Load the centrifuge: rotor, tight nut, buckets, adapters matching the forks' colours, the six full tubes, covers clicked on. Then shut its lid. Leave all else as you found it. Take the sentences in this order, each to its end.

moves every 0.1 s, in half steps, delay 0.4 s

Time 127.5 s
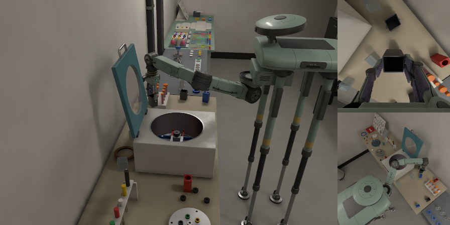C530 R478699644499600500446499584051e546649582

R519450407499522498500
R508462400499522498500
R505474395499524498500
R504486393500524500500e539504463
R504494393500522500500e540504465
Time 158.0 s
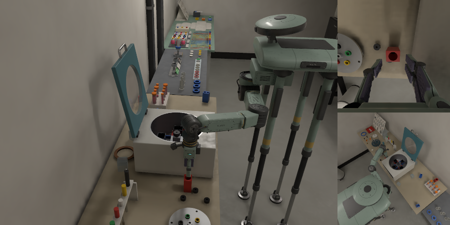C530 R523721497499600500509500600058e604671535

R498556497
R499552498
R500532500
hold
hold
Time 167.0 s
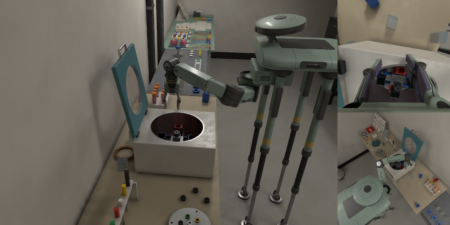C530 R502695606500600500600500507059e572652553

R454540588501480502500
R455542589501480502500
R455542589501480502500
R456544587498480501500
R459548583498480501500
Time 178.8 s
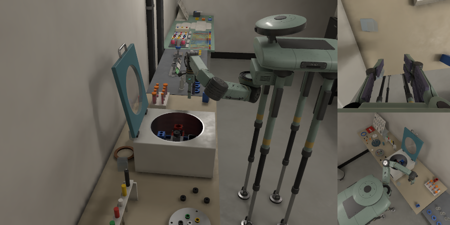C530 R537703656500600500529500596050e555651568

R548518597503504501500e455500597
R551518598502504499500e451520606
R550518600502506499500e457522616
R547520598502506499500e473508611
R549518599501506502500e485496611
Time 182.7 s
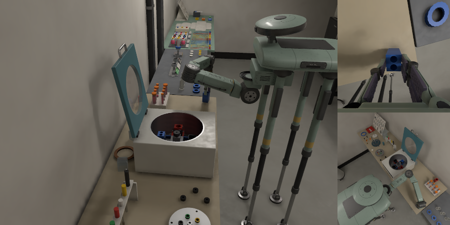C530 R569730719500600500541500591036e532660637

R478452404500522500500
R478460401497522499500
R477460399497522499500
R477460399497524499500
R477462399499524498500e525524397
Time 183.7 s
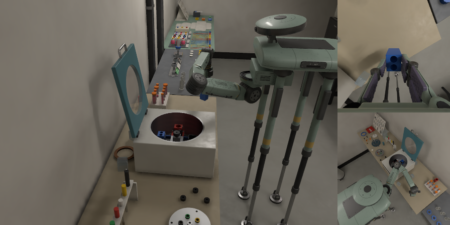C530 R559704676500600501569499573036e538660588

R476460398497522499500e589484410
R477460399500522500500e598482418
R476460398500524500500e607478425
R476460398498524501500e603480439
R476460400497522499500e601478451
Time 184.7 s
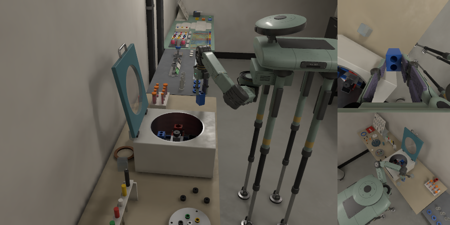C530 R547684623500600501592500539036e585652546

R475488392498524501500e568488492
R475496392498524501500e549502492
R475502392498524501500e544500495
R474512394498524501500e532508495
R474520394498522501500e528502497
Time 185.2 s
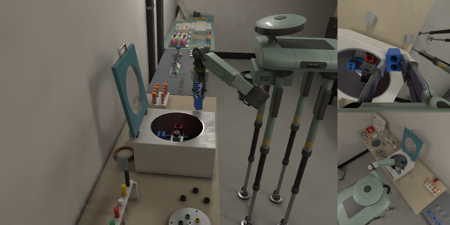C530 R540677595500600501598500518036e605649541

R474534397498522501500e521514492
R476544405498522501500e518512494
R481552430498518501500e517510497
R487550454498510501500e510510497
R494536478498506501500
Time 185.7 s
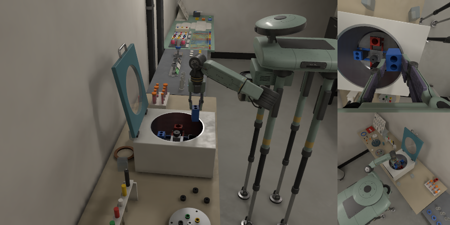C530 R534681568500600501600500497036e614651539

R496518493
R498506501500500500500
hold
hold
R500500500
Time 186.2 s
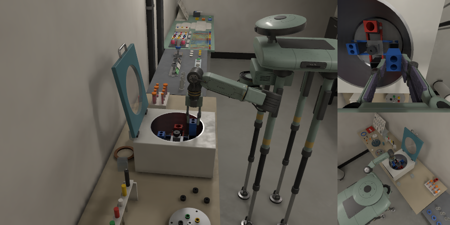C530 R531691556500600500599500488036e616654538

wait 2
R501512506
R501526513
R501536513498500501500
R502536511
R501532506
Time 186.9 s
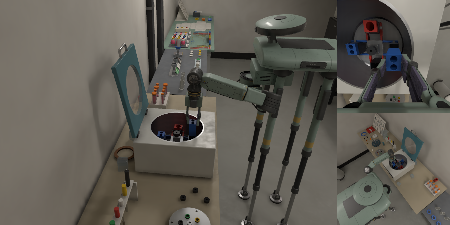C530 R531692557500600500599500488036e616655538

R501522502
R501514502
hold
R500500500
hold
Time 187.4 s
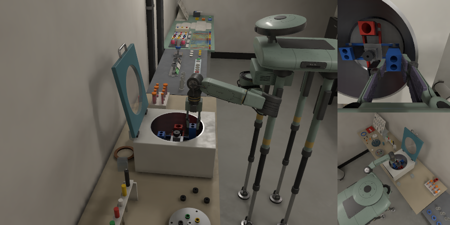C530 R531701559500600499599500488036e617658537

R500502500
R500522500
R500544500
R500556500
R500556500
R500546500
R500532500
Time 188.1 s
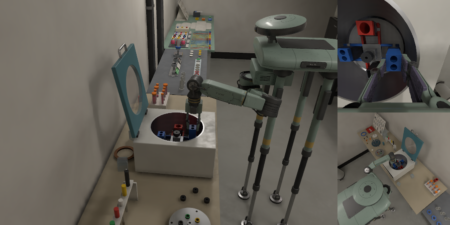C530 R531705559500600499599500488036e617661536

R500516500
hold
hold
R500502500500500500515
hold
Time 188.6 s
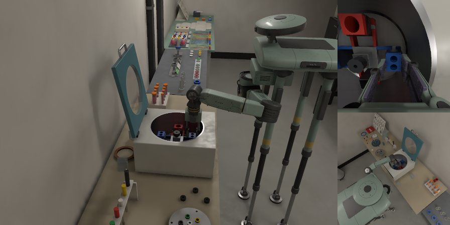C530 R531716559500600499599500488036e618666535

hold
hold
hold
R500500500
hold
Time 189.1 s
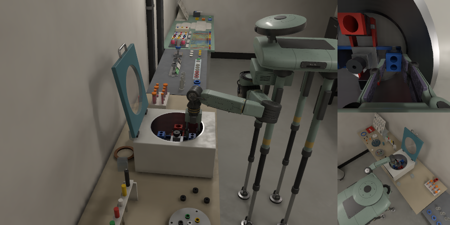C530 R531716559499600500599501488044e618666535

hold
R500476500
R499450503
R494426513500506500500
R484416528500512500500
R469428553501520502500
R457450577501528502500
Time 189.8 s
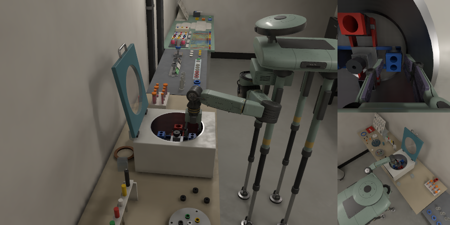C530 R531713559499600500599501488051e618664535

R449474591501534502500
R448488596502536503500
R449494593500536504500e423490520
R449492593500536504500e422486525
R446492597500536504500
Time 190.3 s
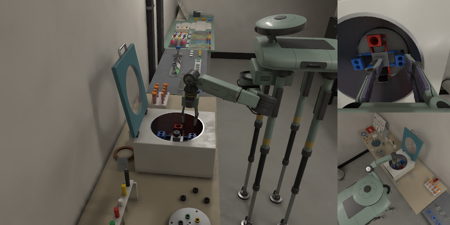C530 R524696572498600500596502472051e604656539

R446494597502536503500
R447498594500536504500
R447502594501534506500
R446508597501536506500
R447514594500536504500
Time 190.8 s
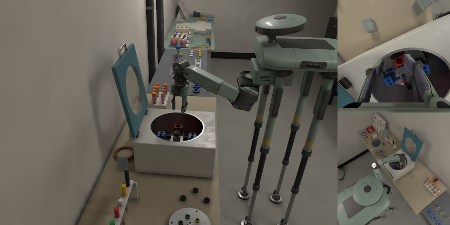C530 R511694598496600501581504442051e582653546

R449520593499536505500
R449522593499534505500
R449522593500534507500
R447522592500536507500
R449522593499536505500
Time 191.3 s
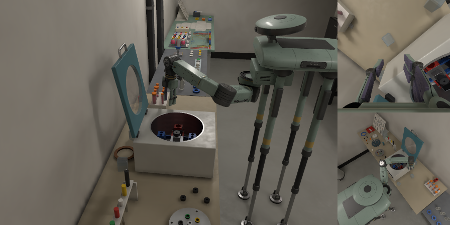C530 R497696623493600503558507419051e561655559

R449522593499536505500
R447522594500534507500
R447524592500534507500
R446524593497536507500
R446524593497536507500
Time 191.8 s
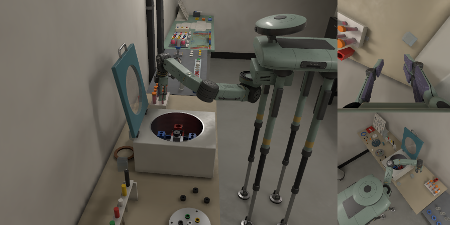C530 R484702647490599505529507405051e544658578

R447522592498534508500
R447522592498534508500
R447522594498536508500
R447522594497536507500
R447526592497534507500
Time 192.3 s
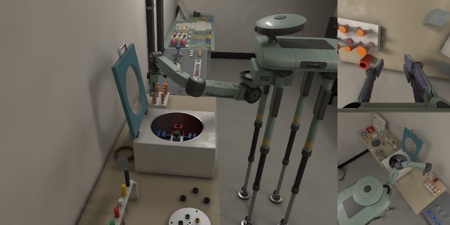C530 R470708672488599506497506400051e533663601

R449530586496532509500
R459536568498526508500
R469538546499518505500
R482530520499508503500
R491516505
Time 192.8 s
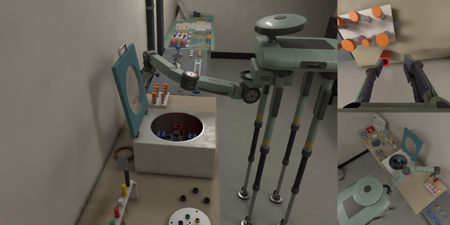C530 R457714697485599508466502406051e530668632

hold
R499502498
hold
hold
hold
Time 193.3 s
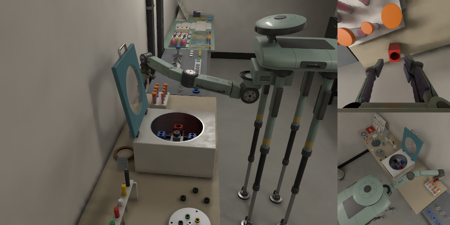C530 R452721705483598509455500411051e531671642

R499516498500492500500
R496536500500486500500
R491552501500486500500
R492552502500490500500
R497534502
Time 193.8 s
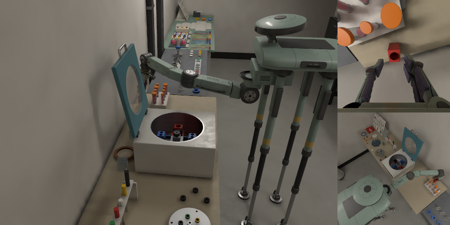C530 R452722705483598508457500410051e530672641

hold
hold
R500500500501500502472
hold
hold
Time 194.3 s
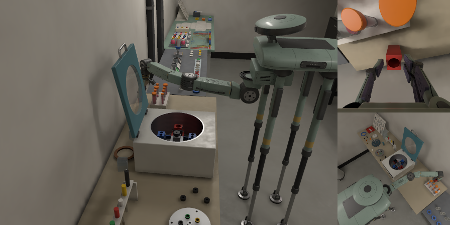C530 R451731706483598507464500407051e530677643

hold
hold
hold
hold
hold
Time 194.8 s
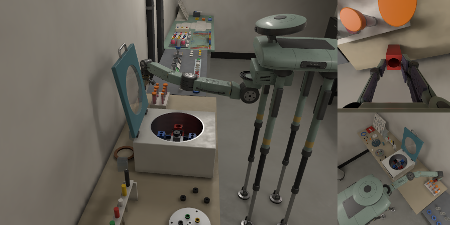C530 R451731706482598507464500407037e530677642

hold
hold
R501476497499498498500
R504450491499494498500
R510432473503484498500
R517432450504472495500
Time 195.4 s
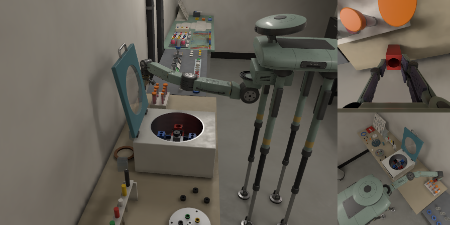C530 R451731706482598507464500407036e530677642

R520446437505464492500
R524460435505462492500
R524468435505462492500
R526470434505460492500
R526470434504460491500
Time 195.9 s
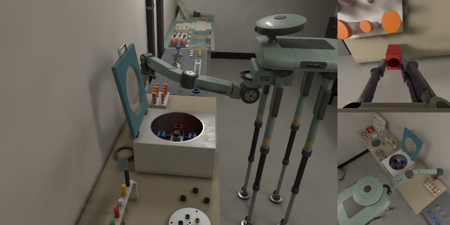C530 R454717697483598506482503402036e529669632

R524470435504462491500
R524470435505462492500
R524470435503460493500
R524468435503460493500
R524468435502460492500
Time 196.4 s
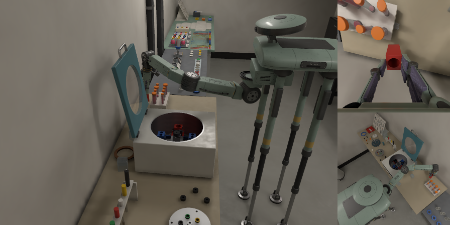C530 R460709680488599505517507402036e531664614

R522470436502462492500
R522470436502462492500
R524470435501462495500
R524468435501462495500
R525468436500462493500
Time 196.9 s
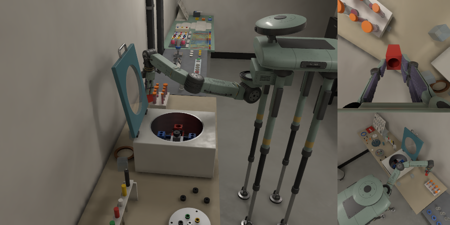C530 R466701662492600504551508415036e535659598

R524468435500460493500
R524470435500460493500
R524468435500460493500
R524468435500460493500
R524468435499462494500
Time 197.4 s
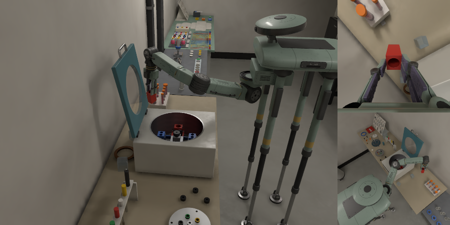C530 R472693645496600504578506438036e542654586

R524470435499462494500
R524470435499462494500
R524468435497460495500
R524470435497460495500
R524470435497460495500
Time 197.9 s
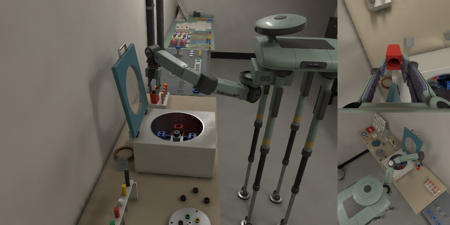C530 R478684628500600503595501469036e550649576

R523470433499462494500
R524476435497462495500
R524484435497460495500
R526494434497460495500
R525502432497460495500
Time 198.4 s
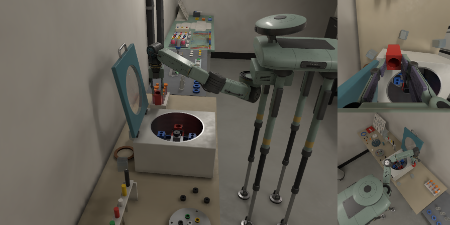C530 R485677610504600502600496505036e558644569

R525510432494462494500
R525512432494462494500
R525512432495462496500
R526512431495462496500
R525512432495462496500
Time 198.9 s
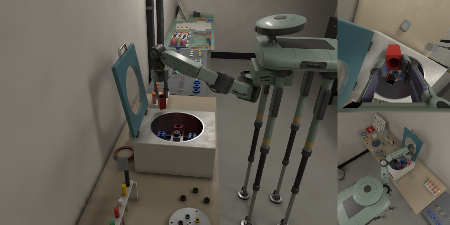C530 R491675593508600501591493540036e567642562

R525514432494460494500
R525512432494460494500
R526512431492460495500
R525512432493462497500e523516480
R525512432493462497500e520518479
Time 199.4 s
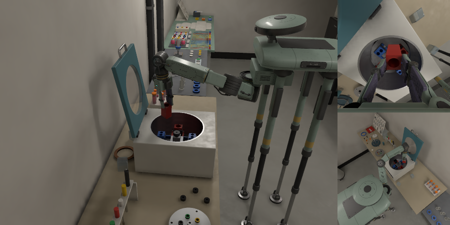C530 R497679575512599500571492570036e575642556

R525514429492462495500e518518480
R525514432492462495500e519512484
R525516432491462496500e518510487
R524518435491464496500
R521528446493470497500
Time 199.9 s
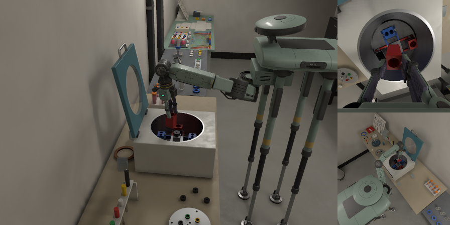C530 R504682556516599499542494591036e581644551

R516536460495478499500
R507528480497488499500
R501514495
R500504500
R500502500
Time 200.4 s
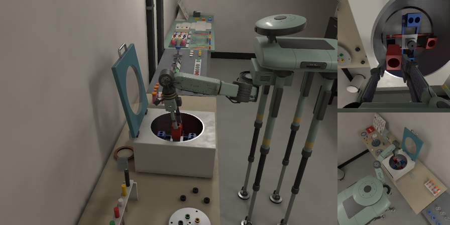C530 R509689541519598498514499599036e586647548

hold
hold
hold
R494512501
R489526502
R488536503498500501500
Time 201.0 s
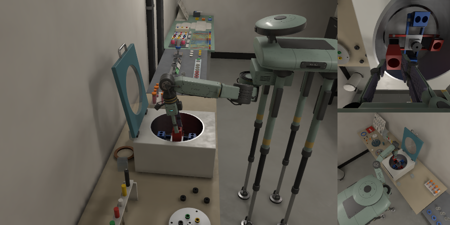C530 R509691540519598498512500599036e586648547

R489536502
R494530501
R498524501
hold
R500504500
hold
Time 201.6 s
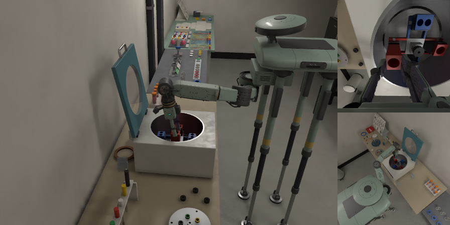C530 R507698541519598497512501599036e585652546

hold
R500522500
R500546500
R500560500
R500556500
R500544500
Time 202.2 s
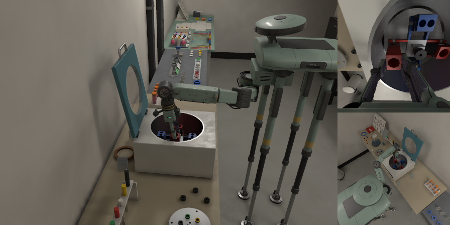C530 R507701541519598497512501599036e585653545

R498532501
R500516500
hold
hold
hold
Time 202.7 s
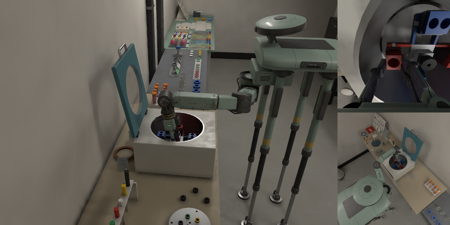C530 R507714541519598497512500599036e586659543

R500502500500500500515
hold
hold
R500500500
hold
hold
